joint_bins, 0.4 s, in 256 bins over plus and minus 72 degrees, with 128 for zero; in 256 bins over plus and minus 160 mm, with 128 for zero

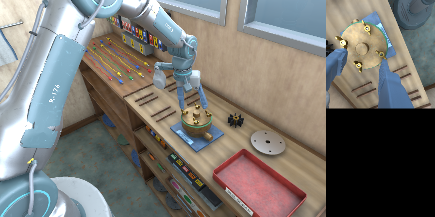R joints -16 38 96 0 46 -28, 588 165 130, 0 0 -100, -70 71 0, 71. Torso joints 234. Base. Camera 163 -356 676, 41 65 -64, 80 -59 -8

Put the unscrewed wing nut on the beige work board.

128 127 130 129 127 127 109 128 128 128 128
